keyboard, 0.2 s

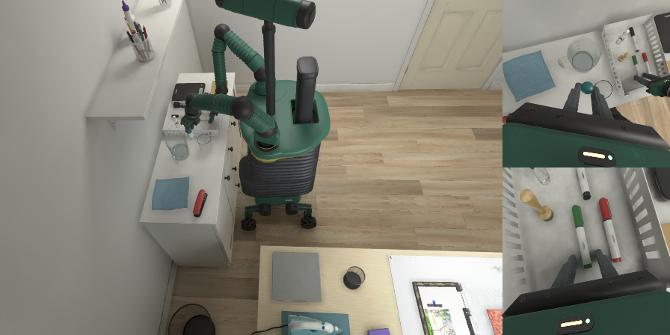R -366 1522 1423, -41 91 3, 6 0 100, 42. L -411 1258 1110, -30 93 19, 53 0 85, 24. Base. Camera 1544, -6 83 56, 100 7 0

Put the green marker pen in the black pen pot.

R> f1 x40 L> x24
